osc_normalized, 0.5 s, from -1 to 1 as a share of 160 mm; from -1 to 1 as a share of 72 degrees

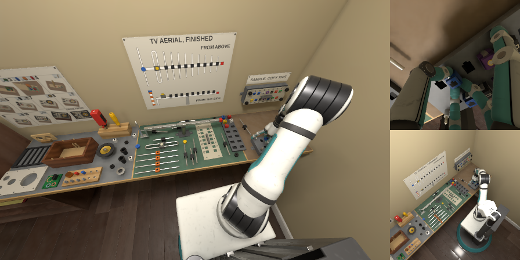R 412 -414 47, 3 -1 -100, -100 7 -3, 19, tips 0 -20 145, 89 -29 145, 9 14 145, -10 14 144, -89 -29 145. Base. Camera 14 169 758, 63 -15 -76, -23 -97 0

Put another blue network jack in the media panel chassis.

[0.004, -0.005, 0.050, 0.000, 0.000, 0.000, 0.88, 0.000, -0.053, 0.072, 0.000, 0.000, 0.000, -0.099, 0.069, 0.004, 0.090, 0.066, 0.006, 0.000, 0.000, 0.000, 0.000, 0.000, 0.000]
